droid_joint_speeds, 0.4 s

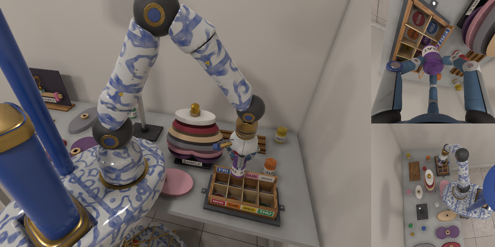R joints 47 21 -5 122 23 37 -94, 344 -276 179, 19 8 -98, 90 39 21, 41, tips 0 -27 146, 25 15 146, -25 15 146. Torso joints 578. Base. Camera -186 -475 740, 62 51 -60, 63 -78 -2

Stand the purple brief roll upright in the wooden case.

[0.04, 0.14, 0.04, 0.04, 0.06, -0.17, -0.08, 0.82, 0.000, 0.000, 0.000, 0.000, 0.000, 0.000, 0.000, 0.000, 0.000, 0.000, 0.000, 0.000, 0.000]
